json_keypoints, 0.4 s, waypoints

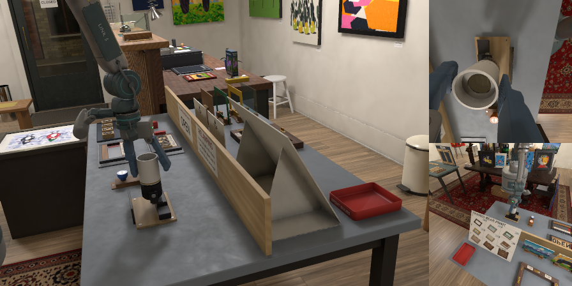R 523 49 127, 1 -1 -100, -83 56 -1, 76. Base. Camera 202 -875 559, 50 79 -36, 83 -55 -7
{"arm": {"points": [522.1, 49.5, 247.1, 562.7, 21.9, 127.5, 482.9, 75.2, 126.6]}, "base": [0.0, 0.0, 0.000]}

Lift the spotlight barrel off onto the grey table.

{"arm": {"points": [548.3, 62.8, 246.4, 550.1, 15.5, 126.2, 547.8, 111.4, 126.6]}}
